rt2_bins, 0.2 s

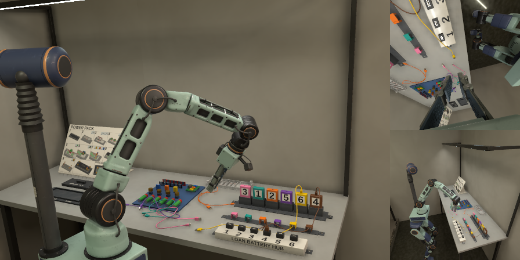R 473 -86 1059, -10 52 -85, -98 -21 -1, 20. Base. Camera -607 -933 1644, 74 63 -26, 64 -77 -6

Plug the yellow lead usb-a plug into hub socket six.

0 127 136 132 135 130 129 217 128 128 128
